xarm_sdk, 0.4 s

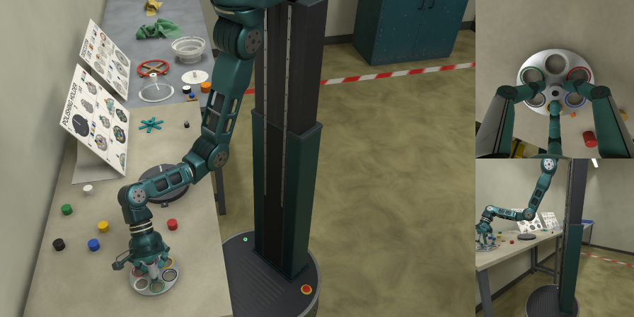R 507 69 27, 0 0 -100, -41 -91 0, 35, tips 0 -26 152, 22 13 152, -22 13 152. Base. Camera 761 757 1018, -50 -57 -65, -73 68 -4
arm.set_servo_cartesian([506.7, 68.6, 26.8, 180.0, -0.1, -24.0])
arm.set_gripper_position(200)
arm.move_thumb(0.0, -25.9, 152.3)
arm.move_index(22.1, 12.8, 152.0)
arm.move_middle(-22.3, 12.9, 152.0)
base.move(0.0, 0.0, 0.0)

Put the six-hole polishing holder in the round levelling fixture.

arm.set_servo_cartesian([505.7, 68.3, 25.7, 180.1, -0.1, -24.0])
arm.move_thumb(0.0, -26.0, 152.3)
arm.move_index(22.3, 13.1, 152.1)
arm.move_middle(-22.5, 13.2, 152.1)
